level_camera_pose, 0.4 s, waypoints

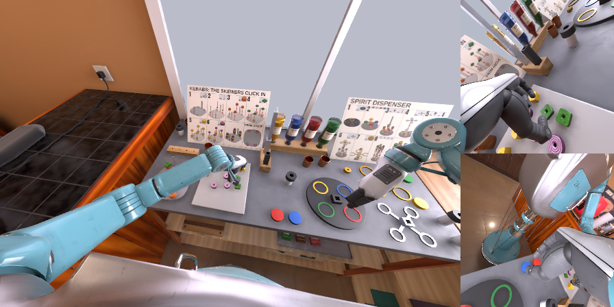R 356 419 185, 0 100 0, -89 0 -46, 10, tips 15 29 124, 16 65 125, 6 44 74. L 33 577 382, 0 100 -1, -63 -1 -78, 29, tips 16 -16 107, 16 -77 107, 6 -44 74. Base. Head 9 49. Camera 621, 0 75 66, 100 0 0
R589605296500600500411500454010t500500500i500500500m500500500 L508644345500600499437499422029t500500500i500500500m500500500 B500500500 E500500

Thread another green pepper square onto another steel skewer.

Rt499500500i499500500m500500499 L508646345500600499439500421025t501496499i501505500
